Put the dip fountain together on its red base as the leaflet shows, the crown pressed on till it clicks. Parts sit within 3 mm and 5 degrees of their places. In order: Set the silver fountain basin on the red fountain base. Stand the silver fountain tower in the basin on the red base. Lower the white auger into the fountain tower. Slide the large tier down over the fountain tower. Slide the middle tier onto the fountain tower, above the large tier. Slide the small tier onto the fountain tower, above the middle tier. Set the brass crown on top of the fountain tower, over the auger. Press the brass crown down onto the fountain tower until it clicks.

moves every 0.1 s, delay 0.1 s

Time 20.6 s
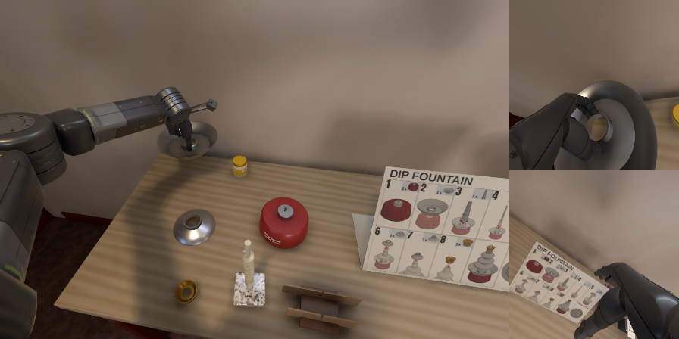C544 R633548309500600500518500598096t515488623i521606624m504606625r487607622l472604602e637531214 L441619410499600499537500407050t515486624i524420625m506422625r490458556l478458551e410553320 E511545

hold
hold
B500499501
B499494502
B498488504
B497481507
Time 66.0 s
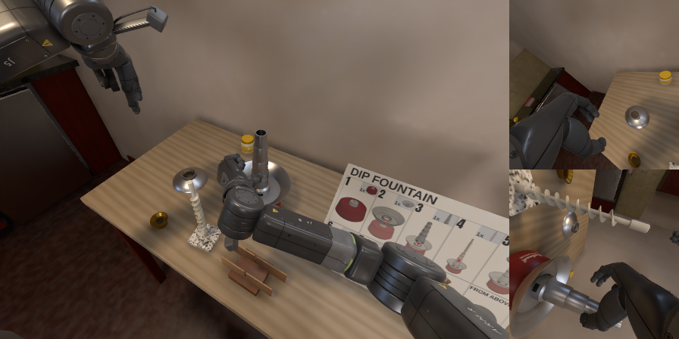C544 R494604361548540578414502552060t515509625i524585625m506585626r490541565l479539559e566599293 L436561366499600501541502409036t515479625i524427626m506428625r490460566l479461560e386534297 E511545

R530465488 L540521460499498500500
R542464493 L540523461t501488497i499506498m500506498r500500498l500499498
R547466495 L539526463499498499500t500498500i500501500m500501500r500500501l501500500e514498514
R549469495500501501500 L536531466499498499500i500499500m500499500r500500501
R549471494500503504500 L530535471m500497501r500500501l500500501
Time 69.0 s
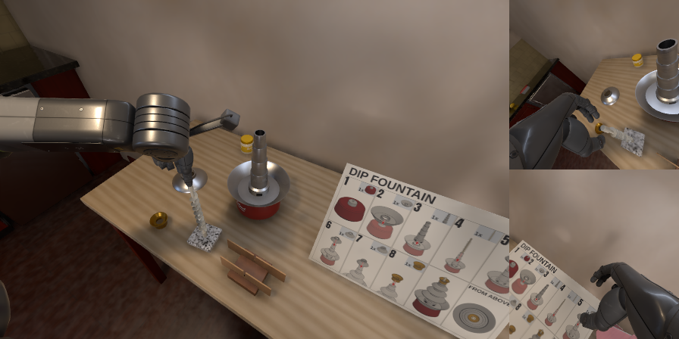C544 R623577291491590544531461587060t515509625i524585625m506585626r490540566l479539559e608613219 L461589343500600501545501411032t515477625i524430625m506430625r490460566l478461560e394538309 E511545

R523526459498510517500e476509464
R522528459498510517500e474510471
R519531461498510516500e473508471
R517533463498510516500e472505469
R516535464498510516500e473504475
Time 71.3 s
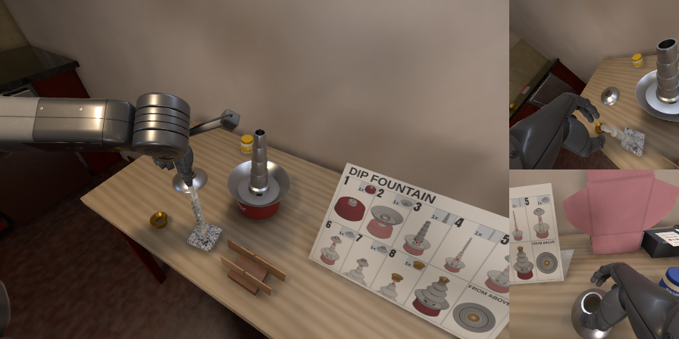C544 R642645245455575549574500568060t515509625i524585625m506585626r490540566l479539559e572624197 L461588343500600501545501411032t515477625i524430625m506430625r490460566l478461560e395538309 E511545

R499500503
hold
R500499501
hold
Lt500497500i500501500m500501500
L499505502499500499500t500495500i500505500m500505500
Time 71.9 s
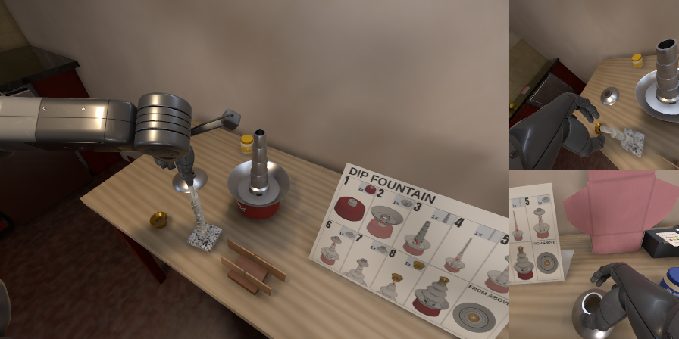C544 R642645246455575549574500568060t515509625i524585625m506585626r490540566l479539559e572624197 L462589343500600501545501411031t515476625i524430625m506430625r490460566l478461560e395538309 E511545

L499512502
L499518502t500498500i500501500m500501500
L500518501t500490498i499503499m500503499r500500499l501500499
L500513501t500499500i500501500m500501500r499500500l501500500
Lt500491498i500505499m500505499r500500499l500500499
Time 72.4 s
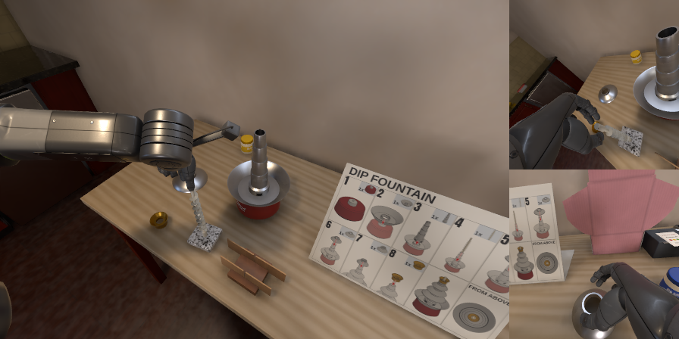C544 R642645246455575549574500568060t515509625i524585625m506585626r490540566l479539559e572624197 L461596343500600500545500411017t515467624i523435625m506435625r490460566l479461559e395542310 E511545

L500501501t500504501i501500501m500500501r500500501l500500501
hold
hold
L500502501t500497500i500504500m500504500
L500503500t500494500i500506500m500506500
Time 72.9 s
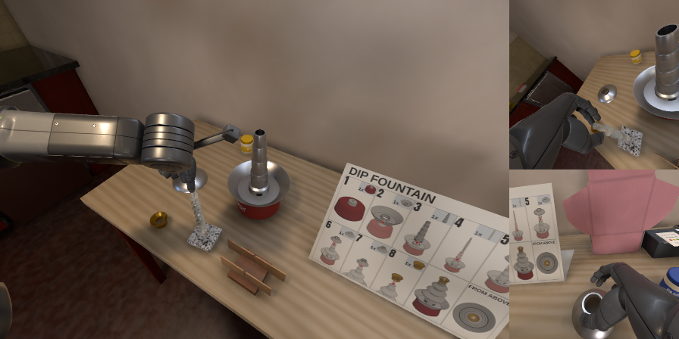C544 R642645246455575549574500568060t515509625i524585625m506585626r490540566l479539559e572624197 L461596343500600500545500411019t515470625i524436626m506436626r490460566l479461560e395542310 E511545

Li500506500
L500501501t500495500i500506500m500506500
Lt500495500i500507500m500506500
Lt500499500i499507500m500506500
Lt500496499i499503499m500502499r500500499l500500499
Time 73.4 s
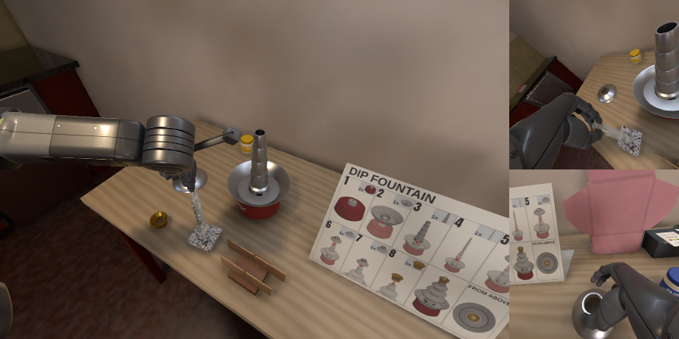C544 R642645246455575549574500568060t515509625i524585625m506585626r490540566l479539559e572624197 L461597343500600500545500411006t515465625i525444627m506444627r490460566l479461560e395542310 E511545

Lt501491497i498503498m500502498r500500498l500500498
Lt501485495i499503497m499503497r500500497l501500497
Li499505497r500500497
Lt501488496m500505497r500500497l501499497
L500493501t501490496r500500497
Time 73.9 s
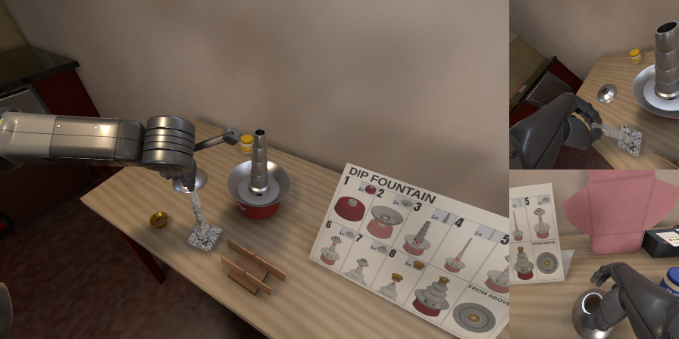C544 R642645246455575549574500568060t515509625i524585625m506585626r490540566l479539559e572624197 L461597343500600500545500411004t515462624i524444625m506443625r490460563l479461557e395542310 E511545

L500480501i498506498r500500497l500500498
L501469502r500500497l500500498
L502462503499501500500
L506457507499504501500t501490497r500499497l500499498e503478499
L510453513500506501500e508476501
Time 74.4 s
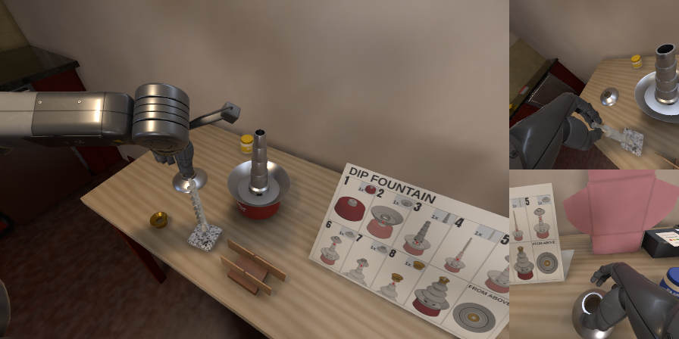C544 R642645246455575549574500568060t515509625i524585625m506585626r490540566l479539559e572624197 L463582344500600499543499409004t515463624i524443625m507443625r490460559l479460554e395535309 E511545

L514451518500507500500e512477503
L517451521500507500500r500499498l500499498
L520452522500507500500
L522453522500507500500
L522454522500507500500r499498499e523469502
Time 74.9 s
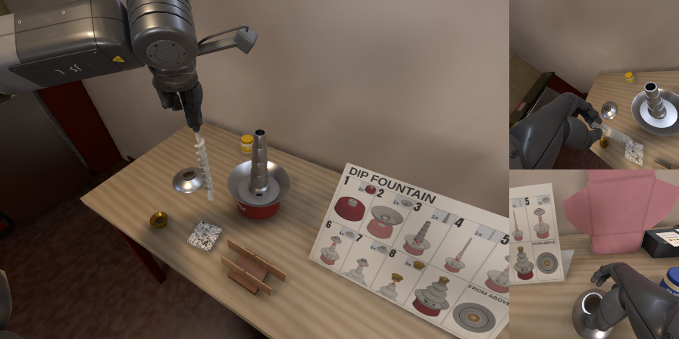C544 R642645246455575549574500568060t515509625i524585625m506585626r490540566l479539559e572624197 L472556354500600499531499405004t515463624i524444625m507443625r490459556l478458551e404524312 E511545

L523455523500507500500e525468501
L524455522500506499500
L526456523500507499500
L527458523501507500500
L528458523501507500500
